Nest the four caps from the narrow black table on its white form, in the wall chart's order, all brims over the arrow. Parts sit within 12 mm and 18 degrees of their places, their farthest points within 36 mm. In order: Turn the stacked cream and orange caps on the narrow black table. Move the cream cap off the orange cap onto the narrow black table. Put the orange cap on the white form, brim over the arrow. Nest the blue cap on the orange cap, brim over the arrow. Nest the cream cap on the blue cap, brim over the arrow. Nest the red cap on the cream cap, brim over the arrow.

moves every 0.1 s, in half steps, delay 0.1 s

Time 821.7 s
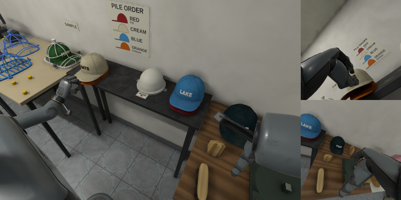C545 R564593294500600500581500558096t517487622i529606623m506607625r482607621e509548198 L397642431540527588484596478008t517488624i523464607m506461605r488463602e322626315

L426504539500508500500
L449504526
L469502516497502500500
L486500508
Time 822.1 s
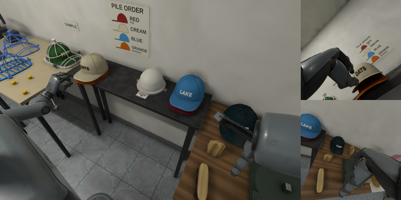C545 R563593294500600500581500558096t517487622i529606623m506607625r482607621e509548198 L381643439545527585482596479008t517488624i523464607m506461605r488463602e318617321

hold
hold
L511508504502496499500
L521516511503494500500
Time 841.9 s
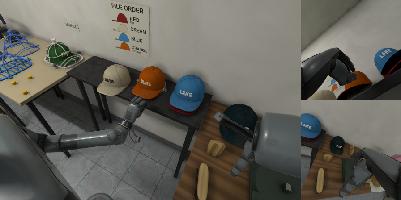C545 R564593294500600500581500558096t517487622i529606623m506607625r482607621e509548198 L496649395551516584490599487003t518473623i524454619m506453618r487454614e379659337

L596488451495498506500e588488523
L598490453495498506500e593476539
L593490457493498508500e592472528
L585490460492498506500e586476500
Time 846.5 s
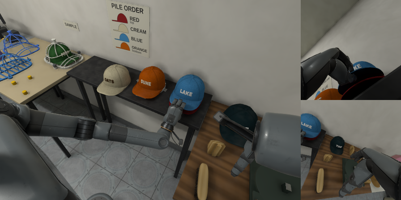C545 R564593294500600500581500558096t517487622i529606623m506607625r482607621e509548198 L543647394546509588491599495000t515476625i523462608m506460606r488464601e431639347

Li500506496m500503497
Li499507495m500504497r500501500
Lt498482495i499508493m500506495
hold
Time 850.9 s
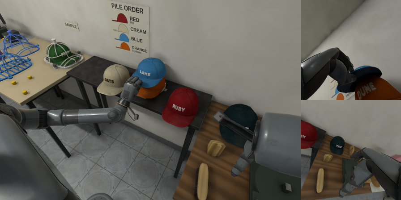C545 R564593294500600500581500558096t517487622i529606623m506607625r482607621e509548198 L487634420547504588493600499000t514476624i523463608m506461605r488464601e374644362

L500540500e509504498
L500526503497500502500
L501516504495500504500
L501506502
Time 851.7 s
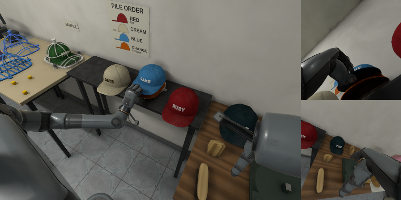C545 R564593294500600500581500558096t517487622i529606623m506607625r482607621e509548198 L488645420547506588492600497000t514475624i523463608m506461605r488463601e376646361

Lt508517499i500495504m500492507
Lt504513499i500496503m500496504r500495505
Lt498499500i500499503m500500503r500499503
Lt496492500i500500502
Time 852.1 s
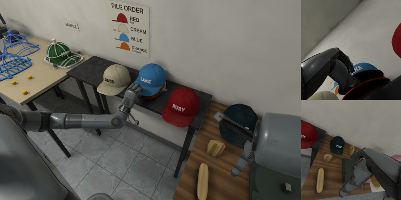C545 R564593294500600500581500558096t517487622i529606623m506607625r482607621e509548198 L488645420547506588492600497018t521490624i523458612m506453612r487456608e376646361

Lt496490500m500501502r500500502
Lt498494500i500498502m500499502r500499503
Lt499497500m500499503
Li500498502r500499502
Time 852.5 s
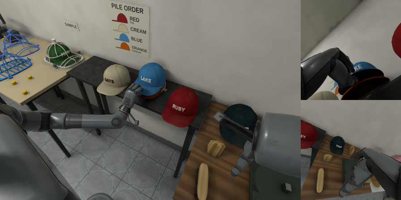C545 R564593294500600500581500558096t517487622i529606623m506607625r482607621e509548198 L488645420547506588492600497010t517483624i523458615m506454615r487455612e376646361

Lt500498500i500498502
Li500498502
L499500498i500498502
L493500488
L486500475
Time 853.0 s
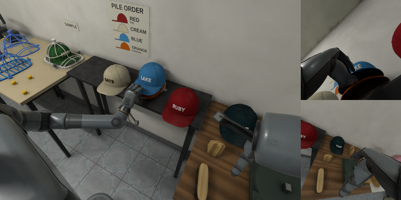C545 R564593294500600500581500558096t517487622i529606623m506607625r482607621e509548198 L487645419547506588492600497010t517480624i524454618m506453617r487454614e376646360

L476500463t500501500
L470498448t499500500
L461498429t499502500e456502478
L452500418t500499500e447500473
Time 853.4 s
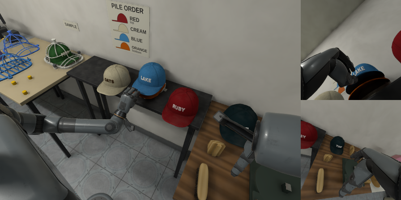C545 R564593294500600500581500558096t517487622i529606623m506607625r482607621e509548198 L482645409547506588492600497011t516481624i524454619m506453617r487454614e370647357

L439502421498500501500e437496467
L425504434496498501500e428486469
L411506470494498502500e420468481
L404510510491500504500e414448493
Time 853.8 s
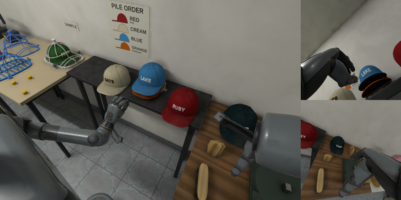C545 R564593294500600500581500558096t517487622i529606623m506607625r482607621e509548198 L468646393547509588491599494010t516480624i524454619m506453617r487454614e356646350

L402512540489500506500e418434502
L406512552489498506500e429428506
L407512556489498506500e438424507
L409512555489498506500e448422507
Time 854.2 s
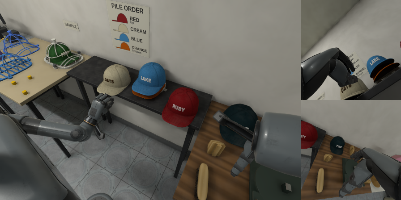C545 R563593294500600500581500558096t517487622i529606623m506607625r482607621e509548198 L446648402546519587486598486010t517480624i524454619m506453617r487454614e338632350

L415512550491498504500e458424507
L426510544491498504500
L446508534492498503500
L466504521497498502500
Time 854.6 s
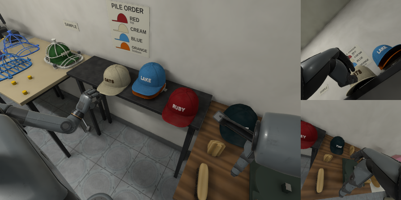C545 R563593294500600500581500558096t517487622i529606623m506607625r482607621e509548198 L429651412546527585483596479010t517480624i524454619m506453617r487454614e328615352

L484502509
hold
hold
Lt500504500i500504497m500506495r501507495
Lt500508500
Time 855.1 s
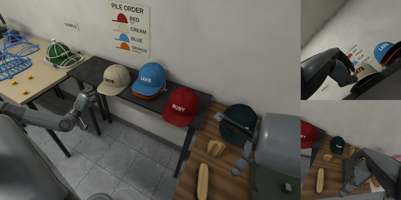C545 R564593294500600500581500558096t517487622i529606623m506607625r482607621e509548198 L426651413545528585482596478010t517480624i524454619m506453617r487454614e327611352

Li500504497m500505495r500506495
Li500503497m500503496r500503496
Lm500502497r500502497
Li500502498m500501497r500502497
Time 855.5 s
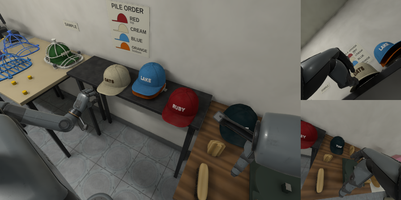C545 R564593294500600500581500558096t517487622i529606623m506607625r482607621e509548198 L426651413545528585482596478012t516488624i523459614m506460611r488461607e327611352

Li500502497m500501497r500501497
Lm500501497r500501497
Li500502497m500501497r500501497
Li500502497r500501497
Li500502497
Li500502497m500500499
L500500503i500501498
L504506509500496500500
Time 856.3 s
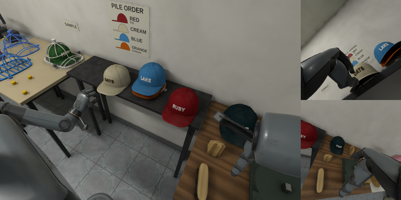C545 R564593294500600500581500558096t517487622i529606623m506607625r482607621e509548198 L426651414545528585482596478009t516488624i523464608m506462605r488464601e327611352

L513512517500492500500
L524516535500490500500
L531516550498490501500
L526510551
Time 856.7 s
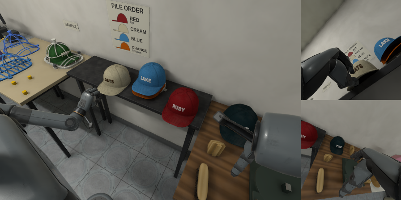C545 R563593294500600500581500558096t517487622i529606623m506607625r482607621e509548198 L429654420539527588484596477009t516488624i523464607m506462605r488464601e330618352

L520502545500498500500
L514500535505500496500
L510498523511500494500
L504498509517500492500
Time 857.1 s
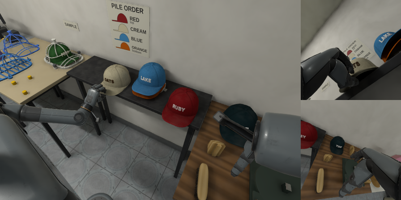C545 R564593294500600500581500558096t517487622i529606623m506607625r482607621e509548198 L433655429538525589486597479009t516488624i523464607m506462605r488464601e335624355

L500498500520502490500
L499500498517502492500e515516503
L499500498512500496500
L499500498506500498500
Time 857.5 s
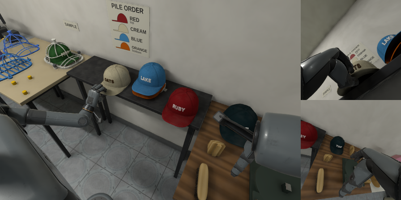C545 R564593294500600500581500558096t517487622i529606623m506607625r482607621e509548198 L433654430540511591491599492009t516488624i523464607m506462605r488464601e339629355

hold
hold
Lt499484500
Lt499483499
Lt499483499
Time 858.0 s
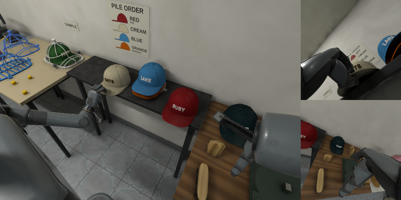C545 R564593294500600500581500558096t517487622i529606623m506607625r482607621e509548198 L433654429540509591491599494006t516486624i523464607m506462605r488464601e340629355

Lt500482498
Lt500482497
Lt499482497i500503498
Li500505496m500503499
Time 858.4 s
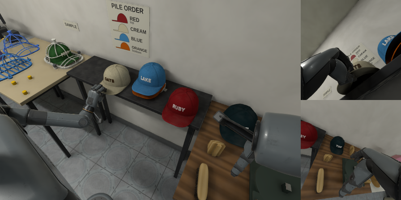C545 R564593294500600500581500558096t517487622i529606623m506607625r482607621e509548198 L433654429540509591491599493000t515476625i523461608m506460606r488463602e339629355

Lt499483496i499507495m500504498
Lm500505497r500502499
hold
hold
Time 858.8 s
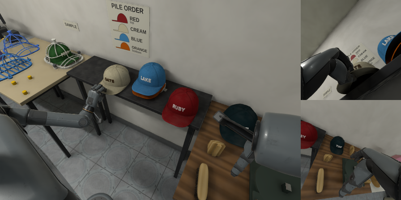C545 R564593294500600500581500558096t517487622i529606623m506607625r482607621e509548198 L433654429540510591491599493000t514476625i523462608m506461606r488463602e339629355

L502488499
L502474499
L498452501
L498428501
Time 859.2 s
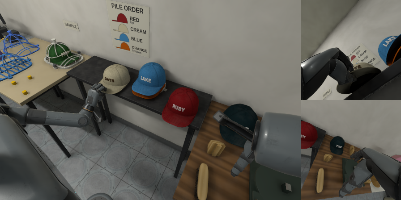C545 R564593294500600500581500558096t517487622i529606623m506607625r482607621e509548198 L434651429540510591491599493000t514476625i523463608m506461606r488464601e339628355

L500412500e477448513
L503404500e479442516
L513404497e487450515
L528406494500500500500e495462516
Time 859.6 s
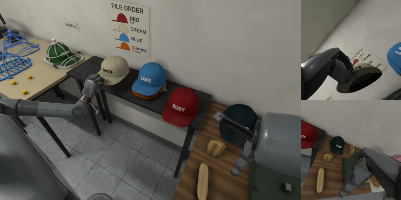C545 R563593294500600500581500558096t517487622i529606623m506607625r482607621e509548198 L434633429540510591491599493000t514476625i523463608m506462606r488464601e334617357

L548416491e513484523
L567432486500502500500
L582448485500504500500
L591462483500506500500
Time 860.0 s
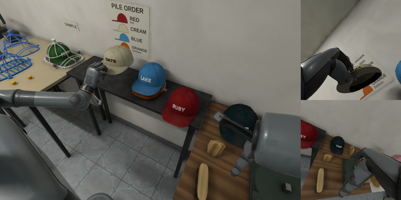C545 R563593294500600500581500558096t517487622i529606623m506607625r482607621e509548198 L444615427540510591491599493000t514476625i523463608m506462606r488464601e336613362

L594470481500506500500
L594478481498506501500
L597492481
L597508481
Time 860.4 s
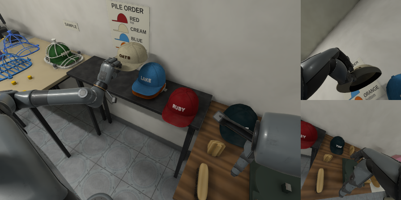C545 R564593294500600500581500558096t517487622i529606623m506607625r482607621e509548198 L464608424543511589491599492000t514476625i523463608m506462606r488464601e350624369

L588518483
L573522484
L551518488e549516505
L530510493
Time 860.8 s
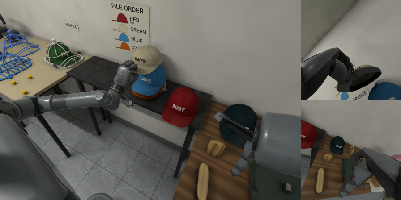C545 R564593294500600500581500558096t517487622i529606623m506607625r482607621e509548198 L484611421544512589490599492000t514476625i523463608m506462606r488464601e369633371

L513504497
L504500499500502500500
L500500500
hold
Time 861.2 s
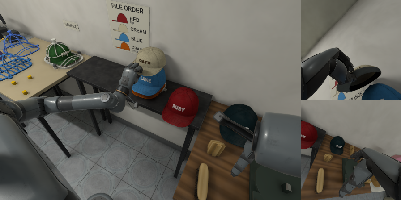C545 R564593294500600500581500558096t517487622i529606623m506607625r482607621e509548198 L488612420544512589490599492000t514476625i523463608m506462606r488464601e373634372

L499502498
L500512500502502499500
L500524500503502498500
L503546500502502496500
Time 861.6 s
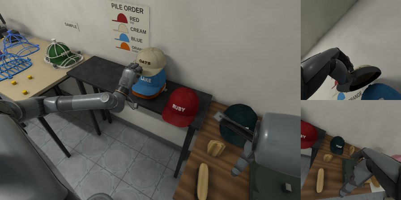C545 R564593294500600500581500558096t517487622i529606623m506607625r482607621e509548198 L488613420545511589490599492000t514476625i523463608m506462606r488464601e372634372

L504566502504504495500
L503574500
L500572500
L500558500e508512491
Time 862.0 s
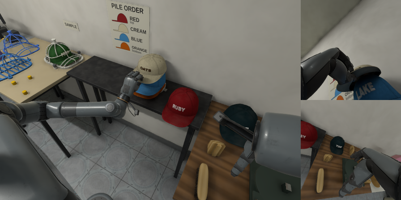C545 R564593294500600500581500558096t517487622i529606623m506607625r482607621e509548198 L489627420547509588493600494000t514476625i523463608m506462606r488464601e373639368

L500540500e508506497
L501524502497500500500
L501514502494500502500
L501508502
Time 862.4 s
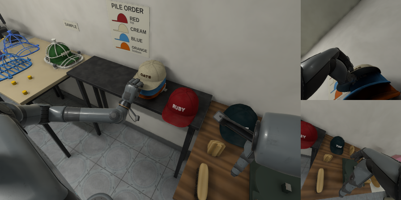C545 R564593294500600500581500558096t517487622i529606623m506607625r482607621e509548198 L489636420547509588493600493000t514475625i523463608m506462605r488464601e375641367

hold
hold
Lt504484497m500500499r500499500
Lm500499499
